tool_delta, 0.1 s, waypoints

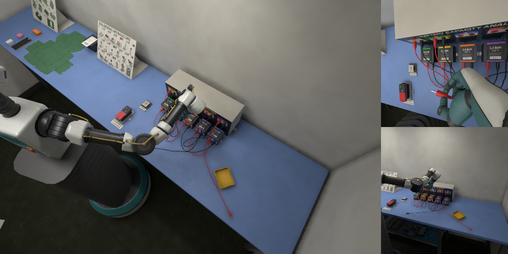R -129 972 643, -92 40 4, 37 81 45, 1, tips 18 35 106, 19 57 107, 6 45 63, -10 43 56, -22 42 51. Base. Camera 1207, -2 87 49, 100 3 0

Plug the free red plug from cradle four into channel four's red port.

R498532477480510524499t502515491i503486491m500500501r500500500l501500500 B500500501
